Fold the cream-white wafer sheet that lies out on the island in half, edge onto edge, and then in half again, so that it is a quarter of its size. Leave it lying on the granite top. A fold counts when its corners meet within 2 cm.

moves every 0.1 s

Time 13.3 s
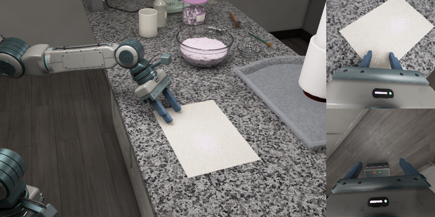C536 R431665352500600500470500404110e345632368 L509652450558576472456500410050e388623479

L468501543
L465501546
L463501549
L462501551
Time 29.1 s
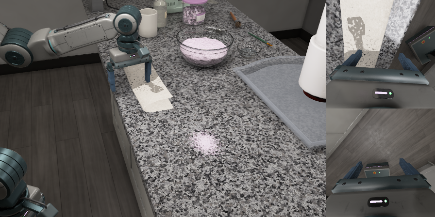C536 R431665352500600500470500405110e345632368 L476648483500600500413500450110e390620492

L504494489500479500500
L506495489500478500500
L506496490500477500500
L506496492500478500500
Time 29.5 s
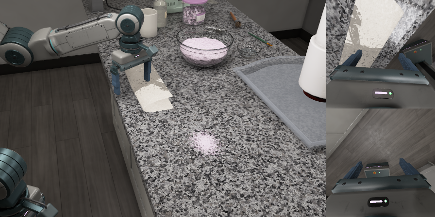C536 R431665352500600500470500405110e345632368 L478647480499600500429499430110e392618489

L506496493500478499500
L507496494500479499500
L507497494500478500500
L508497495500478500500
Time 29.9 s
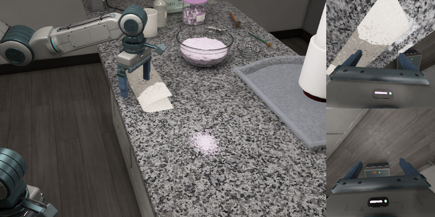C536 R431665352500600500470500405110e345632368 L481647478500600500450500413110e394615487

L508497495500478500500
L508497495500480500500
L507497496500482500500
L505497497500486499500
